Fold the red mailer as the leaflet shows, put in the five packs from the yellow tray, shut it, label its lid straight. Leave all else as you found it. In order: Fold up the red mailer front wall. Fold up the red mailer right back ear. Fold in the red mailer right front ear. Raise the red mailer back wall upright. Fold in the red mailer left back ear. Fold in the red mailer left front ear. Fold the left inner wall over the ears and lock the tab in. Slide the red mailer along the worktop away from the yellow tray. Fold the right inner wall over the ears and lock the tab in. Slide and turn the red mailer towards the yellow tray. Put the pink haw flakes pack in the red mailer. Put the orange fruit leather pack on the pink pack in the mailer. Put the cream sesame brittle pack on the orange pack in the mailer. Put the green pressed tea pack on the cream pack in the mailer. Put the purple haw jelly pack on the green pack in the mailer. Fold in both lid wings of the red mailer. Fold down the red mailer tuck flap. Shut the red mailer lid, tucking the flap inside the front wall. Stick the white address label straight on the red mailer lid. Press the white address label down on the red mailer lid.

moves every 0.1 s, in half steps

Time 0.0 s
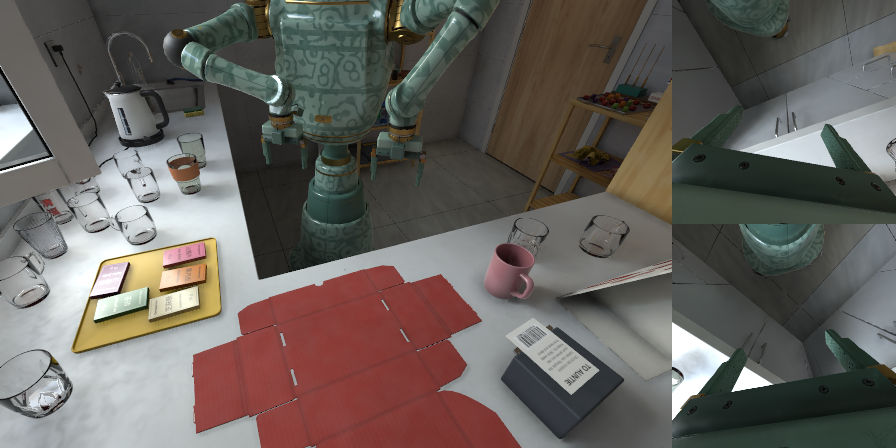C538 R459616475500600499596500471110e394538495 L540613442500600500596500472110e581499457

hold
B501499503
B504498512
L500500500 B509496524
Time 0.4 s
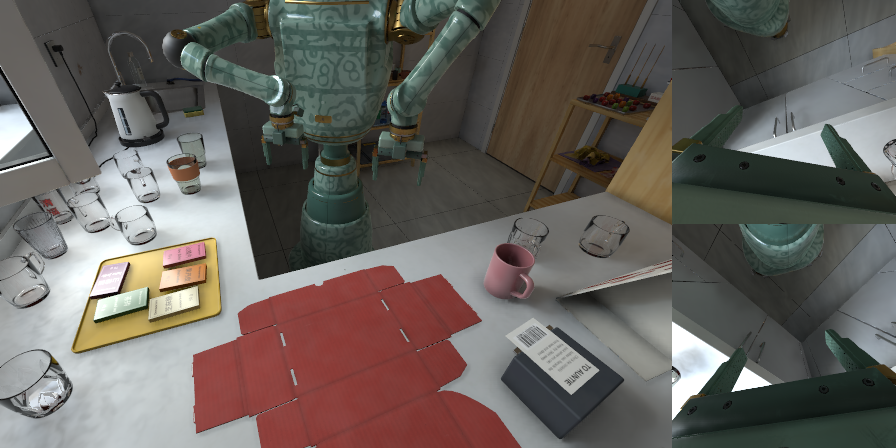C538 R460616474500600499596500474110e394538493 L542613442500600499597500474110e581499457

B513493535
B517491545
B521490554
B524488563
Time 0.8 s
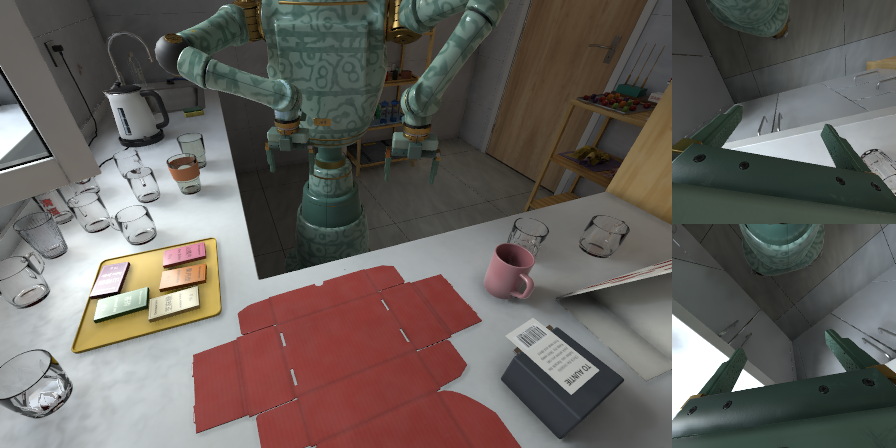C538 R468617461500600500599500490110e400538467 L554613443500600499600500491110e590499465

B525487568
B527487571
R499498503 B528487573
B527487572
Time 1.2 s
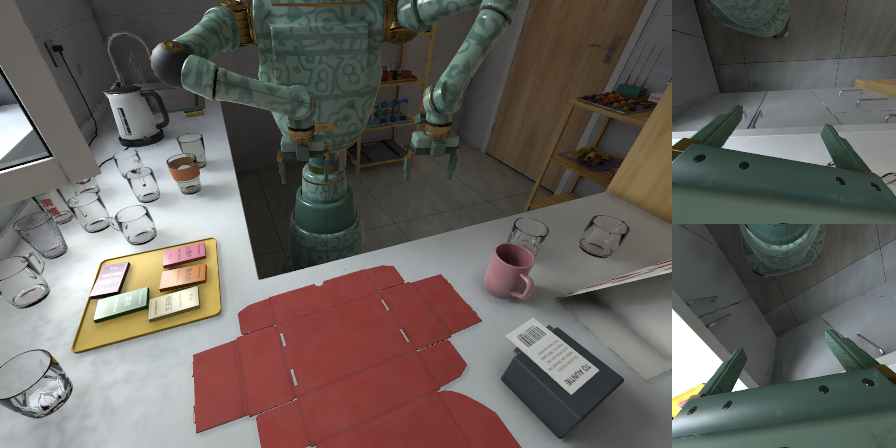C538 R478617448500600500600500508110e409538446 L566613447500600499600500509110e597499474

B526487569
B524488565
B521490557
B519491548
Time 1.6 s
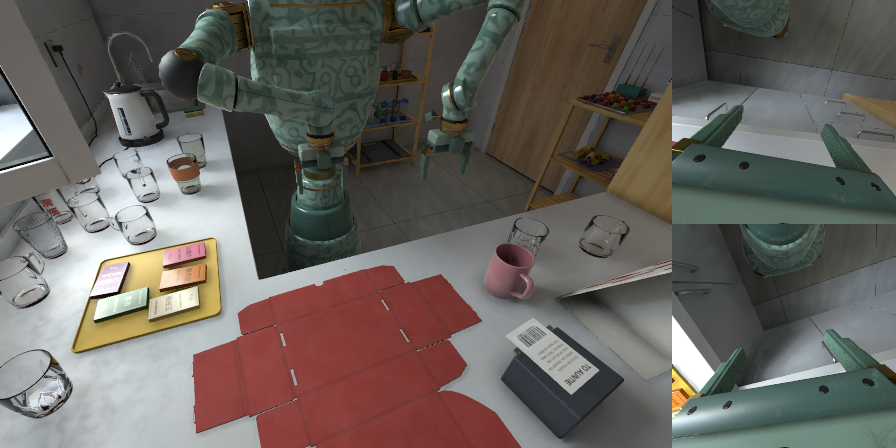C538 R491616438500600500596500526110e424538422 L577613452500600499596500527110e603499485

B514493537
B510495527
B505497515
L499498503
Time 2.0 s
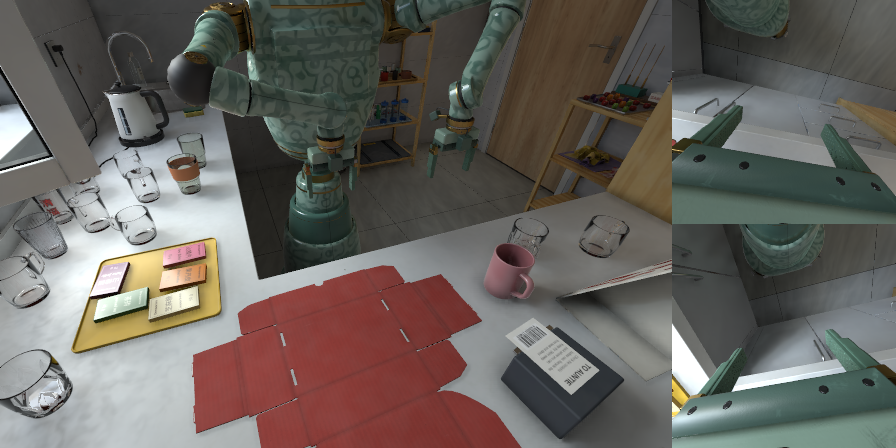C538 R496617435500600500594500533110e431538412 L581613455500600499594500534110e605499490

hold
hold
hold
R483470459503518494460
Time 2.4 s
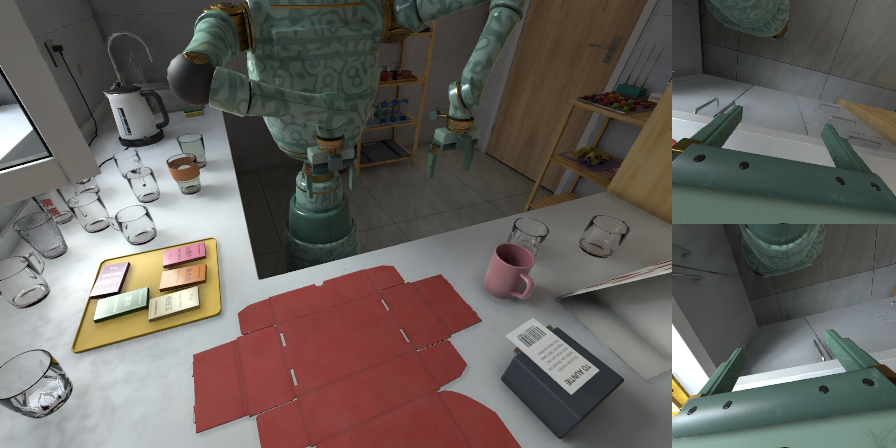C538 R495616434501600500595499532110e432538412 L581613455500600499594500533110e605499491

R464440417508536489460
R456428397509544486460
R457430398509544486460
R459428397509544486469
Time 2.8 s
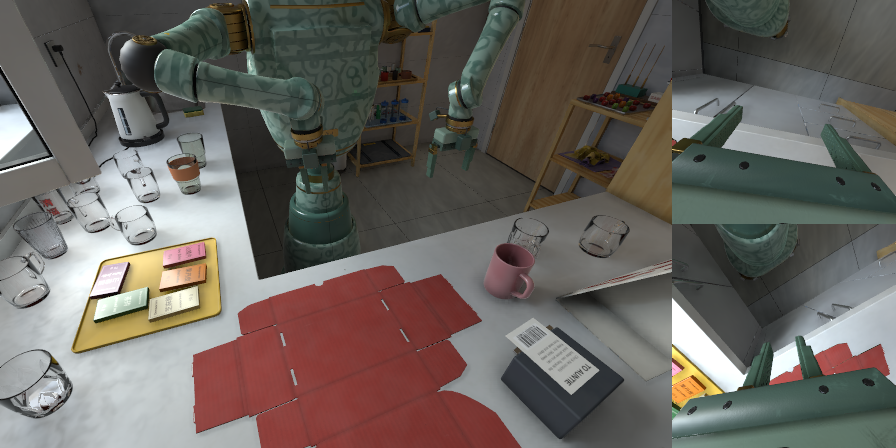C538 R486601413512599504599488500030e412531413 L581613455500600499594500533110e605499491

R459426397509544488500
R459428397509544488500
R459428397507544487500
R459428397507544487500
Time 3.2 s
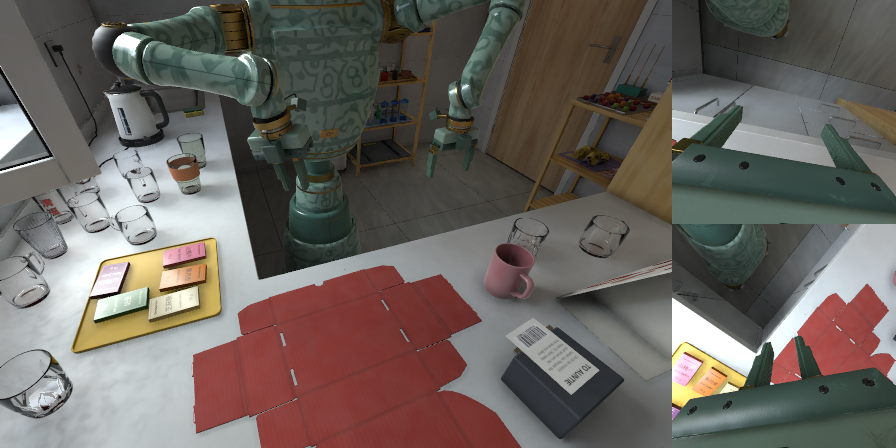C538 R477586391523597505592480467030e400526417 L581613455500600499594500533110e605499491

R459428397507544487500
R458428396509544488500
R458428396509544486500
R459428397507544487500
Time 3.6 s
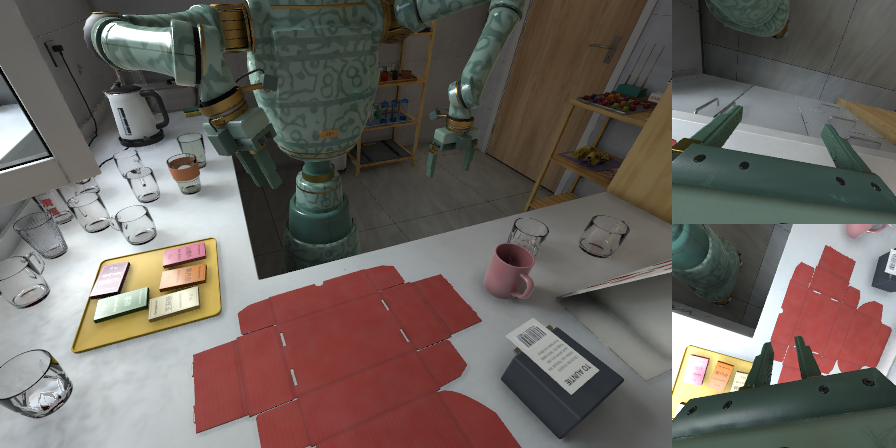C538 R467570369534594502574475438030e397522418 L581613455500600499594500533110e605499491

R458426396507544487500
R459428395508544489500
R461434403506542490500
R476458438503526494500
